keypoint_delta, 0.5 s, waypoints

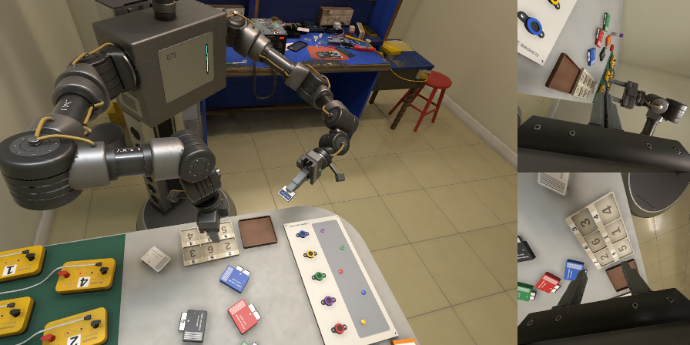R -53 679 410, 15 99 6, -5 -5 100, 62. L 155 642 530, -67 30 -68, -22 -95 -21, 2. Camera 801, 7 74 67, 100 -9 0

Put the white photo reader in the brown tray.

R376558445419499499515506474 L500500500501505501499497500
